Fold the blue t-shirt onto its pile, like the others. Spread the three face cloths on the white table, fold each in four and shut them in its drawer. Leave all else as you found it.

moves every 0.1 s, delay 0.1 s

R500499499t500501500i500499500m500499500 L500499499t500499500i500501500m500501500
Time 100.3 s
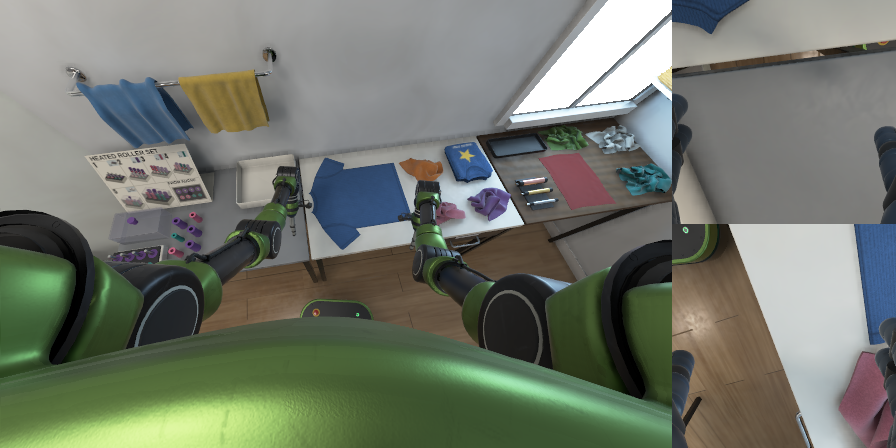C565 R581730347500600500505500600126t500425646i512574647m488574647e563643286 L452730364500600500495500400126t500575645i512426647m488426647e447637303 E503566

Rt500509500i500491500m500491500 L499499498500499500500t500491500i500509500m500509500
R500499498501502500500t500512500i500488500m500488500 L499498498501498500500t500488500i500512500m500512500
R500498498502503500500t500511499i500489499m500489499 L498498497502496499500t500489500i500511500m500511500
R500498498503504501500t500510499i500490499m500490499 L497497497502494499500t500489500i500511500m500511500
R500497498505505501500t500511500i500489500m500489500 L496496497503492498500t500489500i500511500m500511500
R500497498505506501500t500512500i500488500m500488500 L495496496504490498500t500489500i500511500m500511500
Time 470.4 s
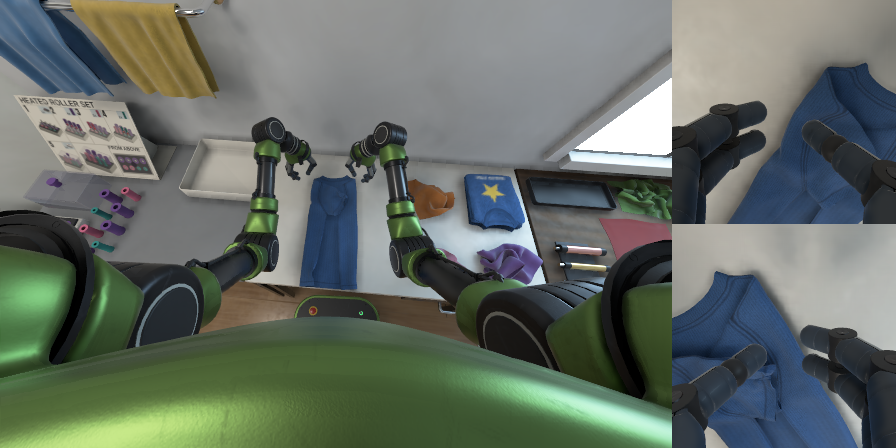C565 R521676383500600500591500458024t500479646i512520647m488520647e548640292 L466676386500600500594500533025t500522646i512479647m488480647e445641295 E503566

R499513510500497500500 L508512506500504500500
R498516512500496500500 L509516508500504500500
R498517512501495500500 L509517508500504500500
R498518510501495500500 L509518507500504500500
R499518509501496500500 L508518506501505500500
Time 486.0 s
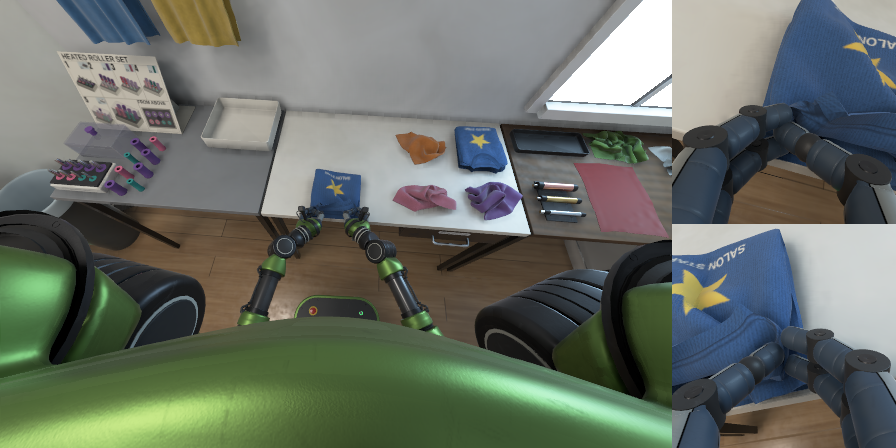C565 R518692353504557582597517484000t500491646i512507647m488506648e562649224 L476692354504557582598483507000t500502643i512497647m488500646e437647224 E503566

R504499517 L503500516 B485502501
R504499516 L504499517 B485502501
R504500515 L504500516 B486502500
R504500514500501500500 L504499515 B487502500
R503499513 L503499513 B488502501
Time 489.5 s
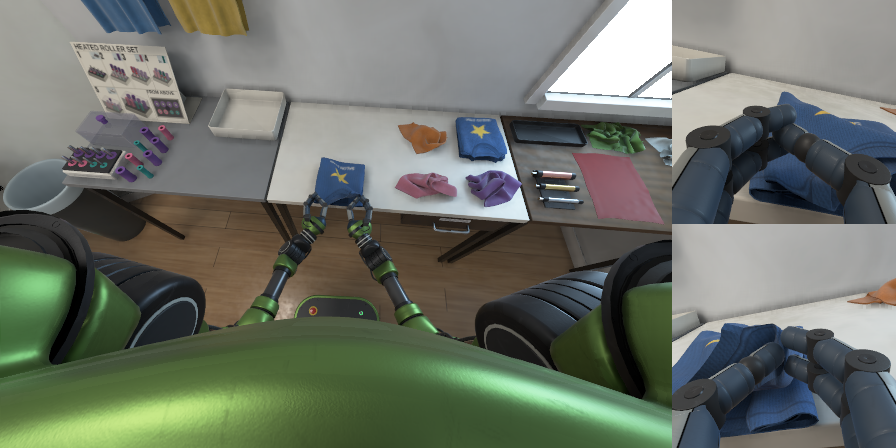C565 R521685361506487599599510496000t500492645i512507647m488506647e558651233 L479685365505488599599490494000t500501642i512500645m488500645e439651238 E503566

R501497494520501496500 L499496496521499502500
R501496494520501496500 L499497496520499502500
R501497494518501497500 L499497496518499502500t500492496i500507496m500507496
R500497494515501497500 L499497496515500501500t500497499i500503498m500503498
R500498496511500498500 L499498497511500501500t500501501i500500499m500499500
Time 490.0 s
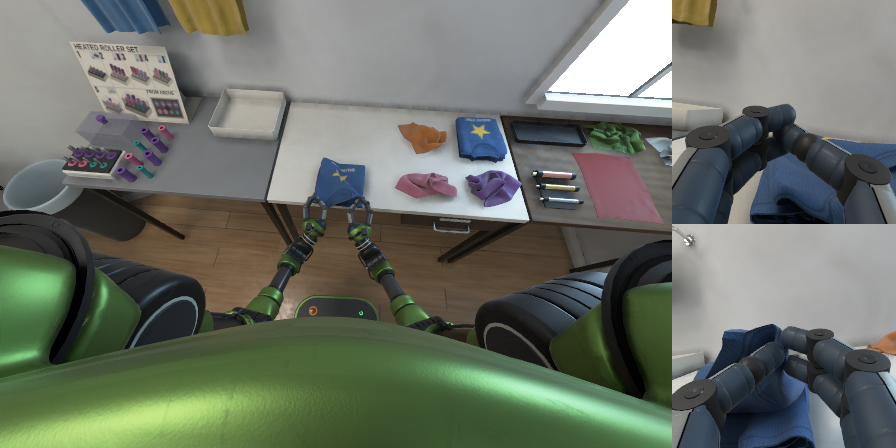C565 R522683358505458591600505496000t500492645i512507647m488506647e555652242 L478683363504458591600495493000t500501642i512499646m488499646e442652248 E503566

R500498497508500498500 L500498497508500501500t500504501i500499500m500498500
hold
hold
L500500499501500500500
hold
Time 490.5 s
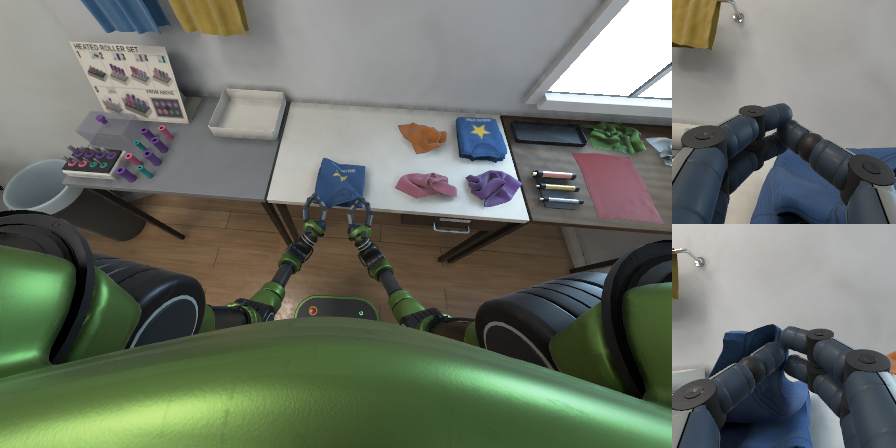C565 R522682357505450587600503496000t500492645i512507647m488506647e554652247 L478682362505450587600497493000t500504643i512497646m488497646e444652253 E503566

hold
hold
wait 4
R499498500499500500500 L499499498499500501500t500504501i500498500m500497501
R499496502498500500500 L498499498t500518504i500483503m500482504
R498494504496500501500 L497499496498499503500t500538505i500463504m500462504
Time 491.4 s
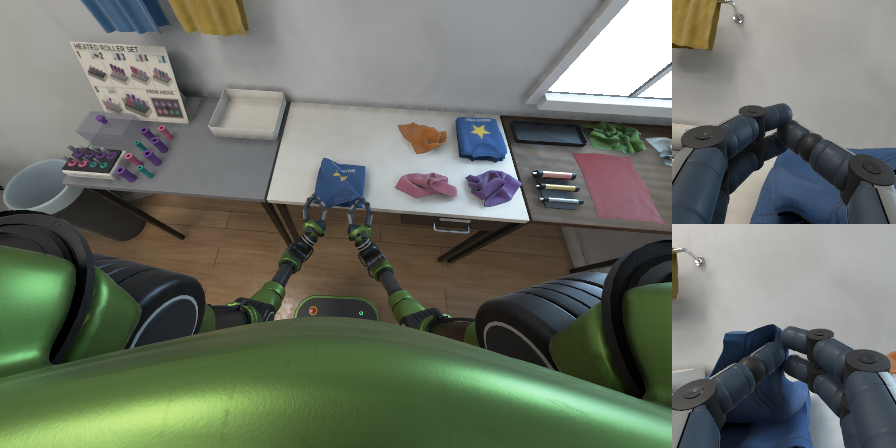C565 R522682357505451587600503496000t500492645i512507647m488506647e554652247 L478682362505450587600497493000t500504643i512497646m488497646e444652254 E503566

R498492507495500501500 L496500495498499504500t500546501i500459501m500459501
R497491509493499501500 L495499494498499505500t500535498i500464498m500464498
R497490510491499501500 L494499494497499505500m500479497
R497489512489500502500 L493499492496499506500t500506499
R496488514488500502500 L492499491495499507500i500496499
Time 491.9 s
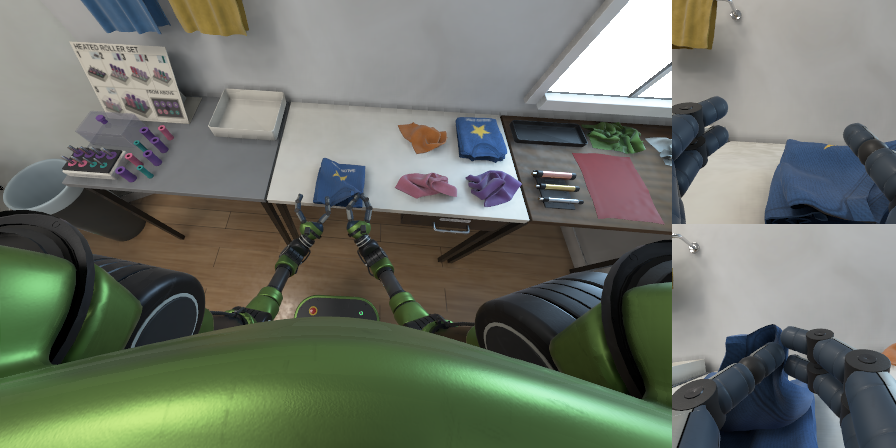C565 R521679361505459591600504497000t500492645i512507647m488506647e555652243 L476682361507454588600503494087t500554646i512450648m488449648e443652248 E503566

R496488515487499502500 L491499491495499508500i500499499m500499499
R496489517486499502500 L491499490495499509500
R496492518484500502500 L491499490494498509500t500499500m500501500
R496494519483500502500 L492499490494498510500m500501500
R496497520482500501500t500522487i500486492 L492499490494498510500
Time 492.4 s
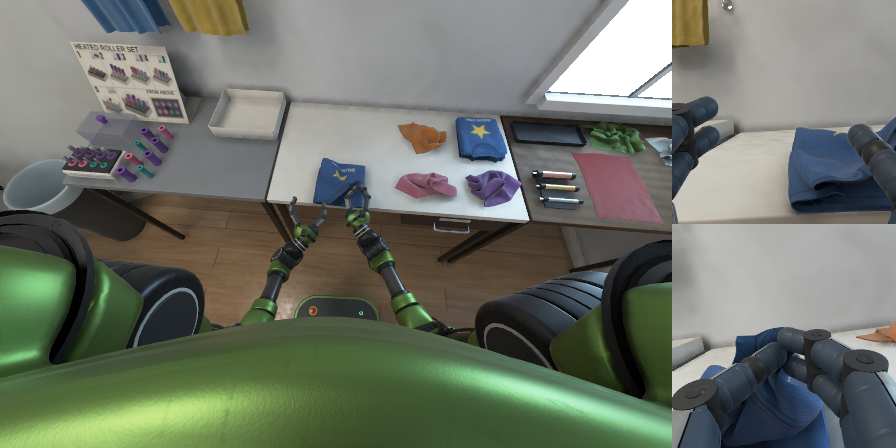C565 R519675369505479598600506496000t500495644i512500644m488506647e556652239 L472682357510462592599515495092t500555646i512446647m488446647e442651237 E503566

R496498521482500501500 L492499491494498510500
R497500521482500501500 L493499491494498509500
R497502521482500501500 L494499492494498509500
R498503519481500501500 L496499492494499510500
R500505516481500501500 L497499493494499510500
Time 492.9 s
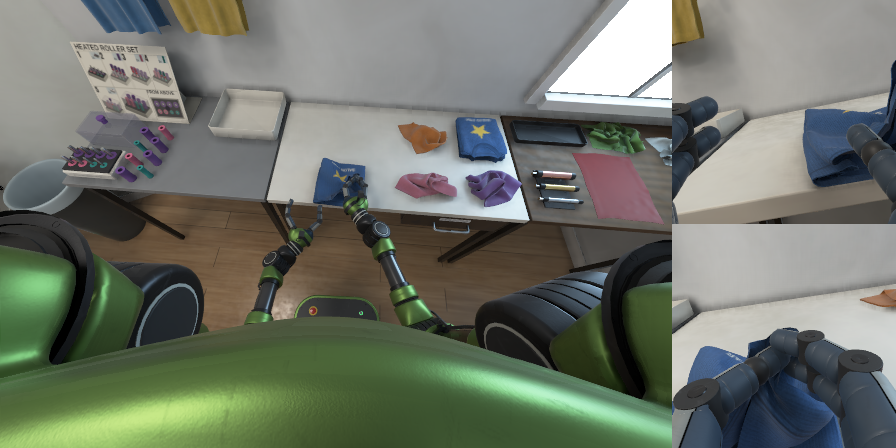C565 R517676379505507600600507495000t500496644i512499644m488506647e555652242 L469683353513473595595530496091t500554645i512446647m488447647e443648227 E503566

R502509512483501501500 L497499494495499511500
R504514508485501501500 L498500494496500513500
R505519505487500501500 L499500494497502516500
R507522504489500501500 L500501494498504518500
R507520502 L499501495499505519500
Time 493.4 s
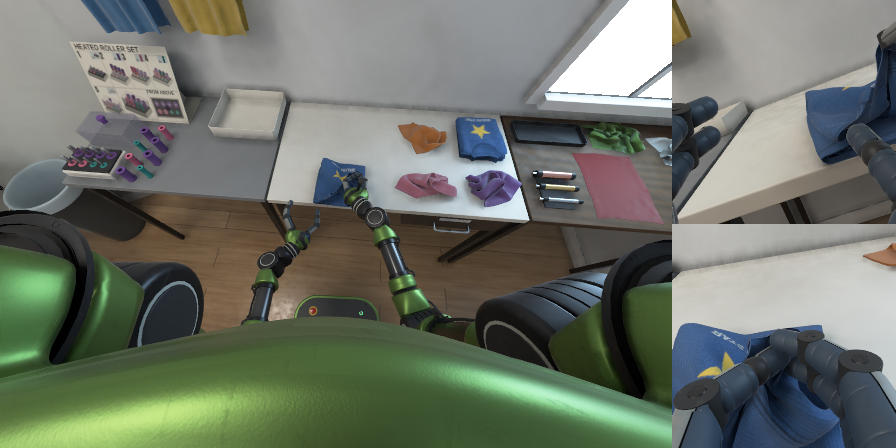C565 R518681385505532595600506493000t500496644i512499644m488506647e554652248 L468683351517483597588547493091t500554645i512446647m488447647e444646220 E503566

R506516499498500500500 L499502495499505520500
R505511493504500500500 L499503495499505521500
R504508487509500500500 L500503495499505521500
R504506482513500499500 L500503496499505520500
R504506479514500499500 L500504496499505520500
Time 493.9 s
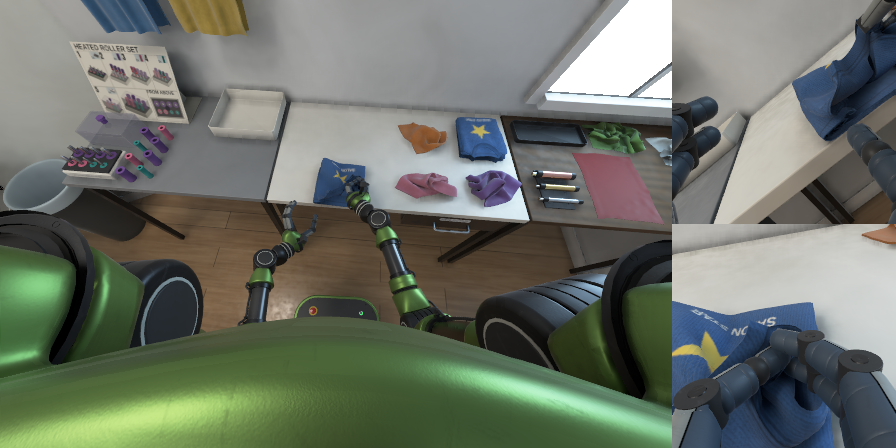C565 R520688383505532594599507493000t500496644i512499644m488506647e554652247 L468684348529492595567572486091t500554645i512446647m488447647e446645217 E503566

R504505478514500499500 L500505496499505520500
R504506478513500499500 L500505496499505520500
R503505480515500499500 L501505496499505521500
R503505481516500499500 L501506497499505521500
R503504483517500499500 L501506497499505520500
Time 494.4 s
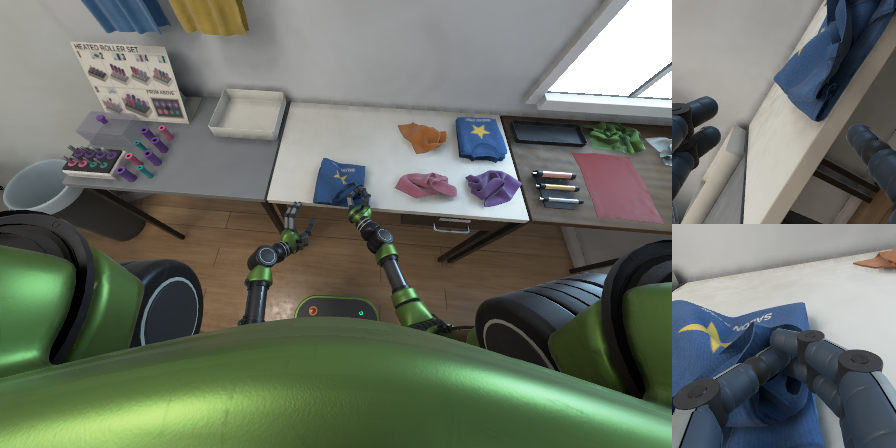C565 R522691374505512599600507495000t500496644i512499644m488506647e555652241 L468687347537504593540590480091t500554645i512446647m488447647e446644216 E503566

R504504484517501499500 L501506498499505519500
R503503485517501499500 L502505498500504518500
R502503486516501499500 L502505499500504517500
R502503488514500499500 L502505499499503515500
R502503489512500500500 L502504499499503513500
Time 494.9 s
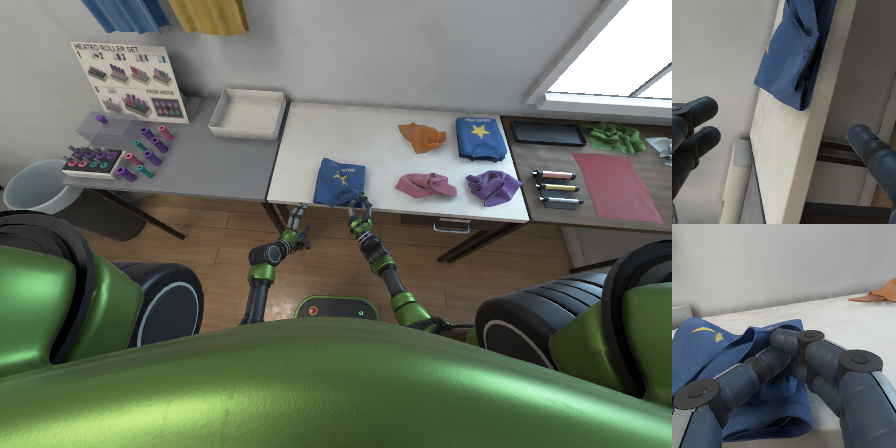C565 R523692367505486599600507496000t500496644i512499644m488506647e555652243 L469690346541517590510597478091t500554645i512446647m488447647e443644216 E503566

R501501491510500500500 L502504499500503511500
R500501493508500500500 L502503499500502509500
R500501494506500499500 L502502499500502507500
R501501496505500500500 L501501499499501506500
R501500497
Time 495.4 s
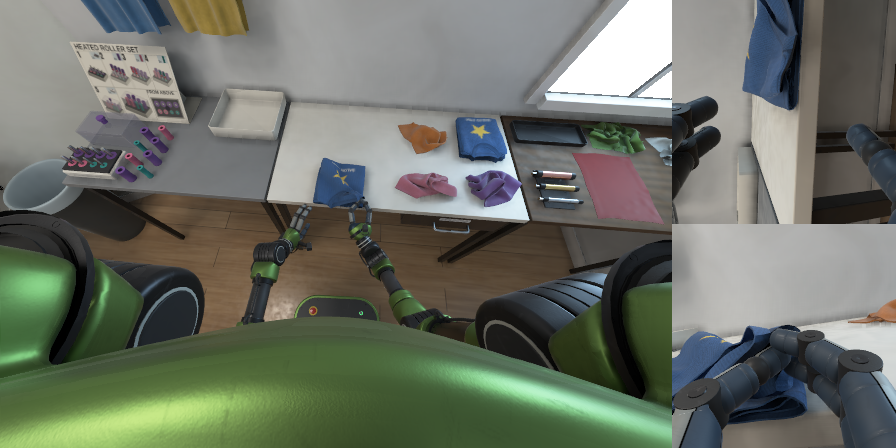C565 R523693363505471596600507497000t500496644i512499644m488506648e554652248 L470692346541524588492597477091t500554645i512446647m488447647e440645217 E503566

R500499498501500500500
R500499499 L500500499
hold
hold
hold
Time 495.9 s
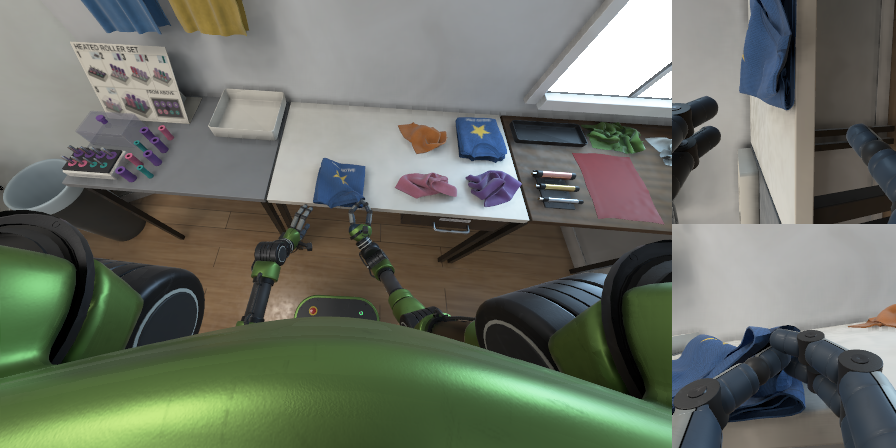C565 R523693363505469595600507497000t500496644i512499644m488506648e554652248 L470693346541526588489597476091t500554645i512446647m488447647e439645217 E503566

L500499500500500499500t500496500i500504500m500503500
L500498500498499498500t500488500i500512500m500511500
R500499499499500500500 L501496500497498497500t500488500i500512500m500511500
R500499499498500500500 L501495500495497497500t500488500i500512500m500511500
R500499499498500500500 L501494501494496496500t500488500i500512500m500512500
R500499499498500500500 L500494502493495495500t500488500i500512500m500512500
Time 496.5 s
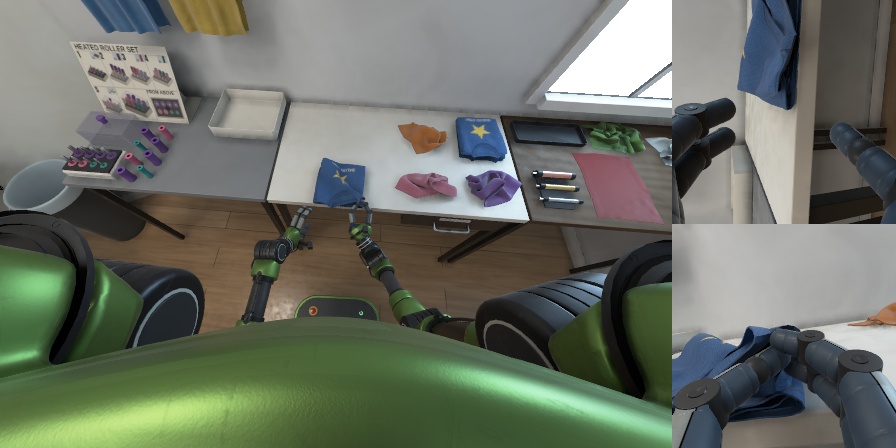C565 R523693363505471596600507497000t500496644i512499644m488506648e554652248 L470691346539529587493596472064t500540646i512460647m488459647e439645218 E503566

R500499500497500501500 L500493502492494493500t500488500i500512500m500512500
R500499500496500501500 L500492502491493492500t500489500i500512500m500512500
R500498499496500501500 L501492502490493492500t500496499i500503499m500503499
R500498499496500500500 L501491503489492491500t500488497i500509498m500509498
R500498499496500500500 L501490504487491490500t500498500i500501500m500502500
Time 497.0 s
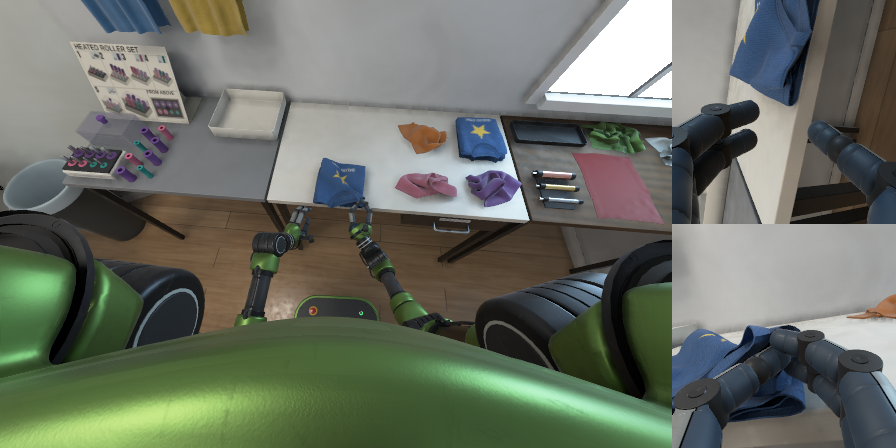C565 R523692363505476597600507496000t500496644i512499644m488506648e555652245 L470688347534537587508591459034t500525645i512474646m488474646e440646220 E503566

R499499499496500500500 L501490504486491489500t500491498i500508499m500508499
R500499499495500501500 L501491505486491489500t500503501i500500501m500501501
R500498499495500501500 L501491505487491490500t500496499i500503499m500504499
R500498499495500501500 L501492505487491490500t500504502i500498501m500498501
R500498500496500500500 L500492505487491489500
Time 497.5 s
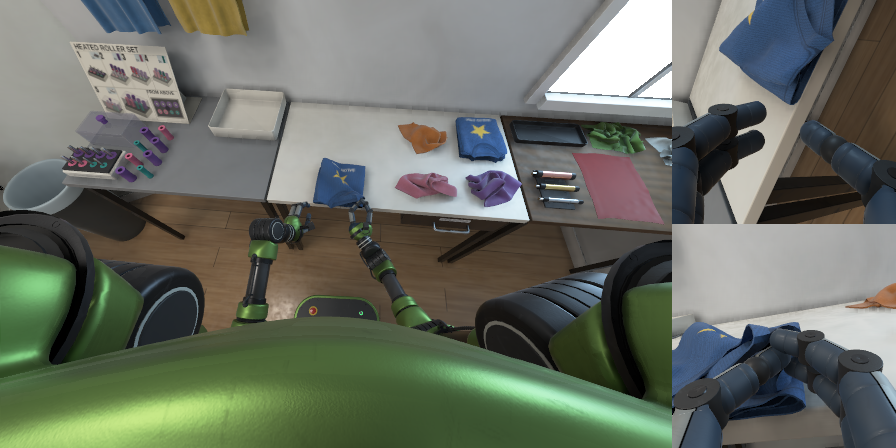C565 R523692363506483598600508496000t500496644i512499644m488506648e556652241 L470685349529550582529577443022t500519644i512480646m488480646e441648227 E503566

R500499499495500500500 L500493506486491489500t500504501
R500499499495500500500 L500493506486490489500
R500498499495500501500 L501494506486490489500
R500498500496500501500 L500495506486491489500
R500498499496500501500 L500495507487491490500
